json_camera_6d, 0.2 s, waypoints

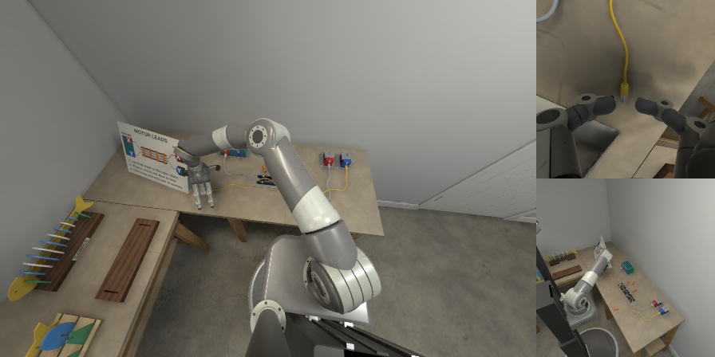R -326 43 958, 1 57 82, 17 81 -56, 25, tips 0 -25 158, 30 124 157, 0 23 160, -30 125 157. Base. Camera 1693, 0 -53 -85
{"arm": {"position": [-0.326, 0.043, 0.958], "rotation": [0.986, -0.143, 0.087, 0.167, 0.811, -0.560], "gripper": 0.025, "thumb": [0.000, -0.025, 0.158], "index": [0.030, 0.124, 0.157], "middle": [0.000, 0.023, 0.160], "ring": [-0.030, 0.125, 0.157]}, "base": [0.000, 0.000, 0.000]}

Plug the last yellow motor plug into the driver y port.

{"arm": {"position": [-0.325, 0.056, 0.976], "rotation": [0.984, -0.151, 0.091, 0.176, 0.810, -0.559], "gripper": 0.025, "thumb": [0.000, -0.025, 0.157], "index": [0.030, 0.124, 0.157], "middle": [0.000, 0.023, 0.160], "ring": [-0.030, 0.125, 0.157]}, "base": [0.000, 0.000, 0.000]}
